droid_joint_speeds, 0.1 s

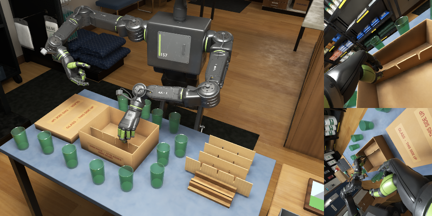R joints 68 100 -76 104 148 -69 69, 370 -340 298, 0 100 0, 33 0 -94, 43, tips 15 7 125, 15 87 125, 6 44 75, -10 40 66, -22 39 59. L joints 74 5 -97 93 29 -80 91, 505 -92 101, 10 -2 -99, -99 10 -10, 5, tips 15 -37 124, 24 -57 125, 6 -57 126, -10 -40 66, -21 -39 59. Torso joints 464. Base. Camera 1361 344 981, -77 -24 -60, -32 95 3

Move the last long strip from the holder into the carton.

[0.00, 0.00, 0.00, 0.00, 0.00, 0.00, 0.00, 0.56, 0.000, 0.000, 0.000, 0.000, 0.000, 0.000, 0.000, 0.000, 0.000, 0.000, 0.000, 0.000, 0.000, 0.000, 0.000, 0.04, 0.04, 0.04, 0.06, 0.04, -0.04, -0.03, 0.94, 0.000, 0.000, 0.000, 0.000, 0.000, 0.000, 0.000, 0.000, 0.000, 0.000, 0.000, 0.000, 0.000, 0.000, 0.000, 0.000, 0.000, 0.000, 0.00]
